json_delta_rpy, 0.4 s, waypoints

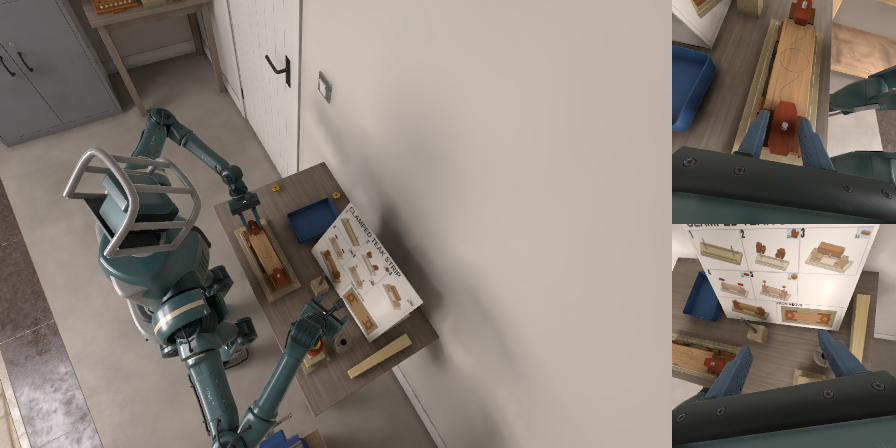R 398 -353 1100, 57 24 -79, 38 -92 -1, 82. L 333 107 895, 0 -71 -71, -100 0 -1, 37. Base. Camera 172 -546 2189, 31 35 -88, 86 -50 10

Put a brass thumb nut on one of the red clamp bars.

{"right": {"position": {"x": 0.1, "y": -0.1, "z": 0.1}}, "left": {"position": {"x": -0.1, "y": -0.2, "z": 4.7}, "rotation": {"roll": 0.1, "pitch": 0.0, "yaw": 0.0}, "grip": 0.41}}
